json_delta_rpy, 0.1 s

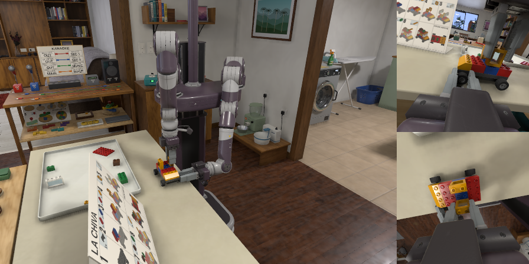R 261 -277 84, -1 0 -100, -100 3 1, 31. L 326 -258 22, -2 -100 1, -100 2 -1, 27. Base. Camera 1193 -638 662, -80 43 -41, 47 88 1

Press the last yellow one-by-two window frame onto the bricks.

{"right": {"position": {"x": -0.7, "y": -0.8, "z": -0.1}, "grip": 0.00}, "left": {"grip": 0.00}}
